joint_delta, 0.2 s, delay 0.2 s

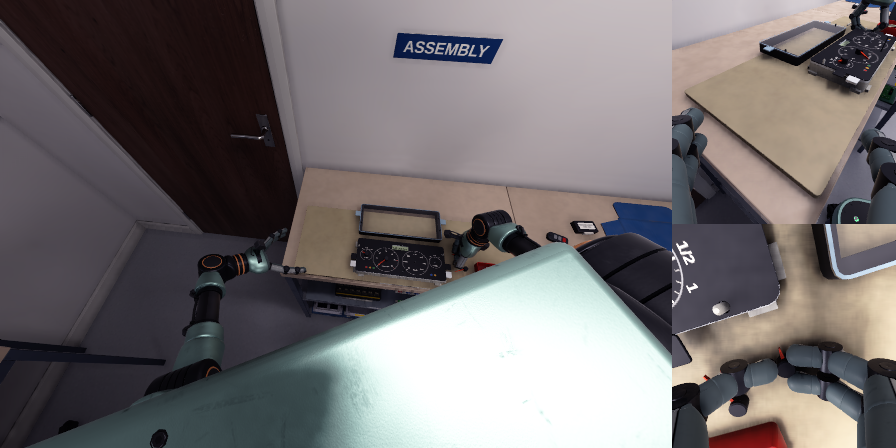R joints -20 44 80 46 -61 34, 298 -531 11, 4 -3 -100, 75 -66 5, 6, tips 0 -13 129, 12 10 130, -12 10 130. L joints 11 -4 57 66 -71 -16, 478 -5 78, 15 -89 -42, -99 -16 0, 126, tips 0 75 145, 12 -74 147, -12 -74 147. Torso joints 933. Base. Head -20 60. Camera 115 -24 828, 47 -17 -87, -34 -94 0

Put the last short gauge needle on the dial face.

R496505507502498505496t500502499i500498499m500499499 Lt500500500 B500500500 E500500
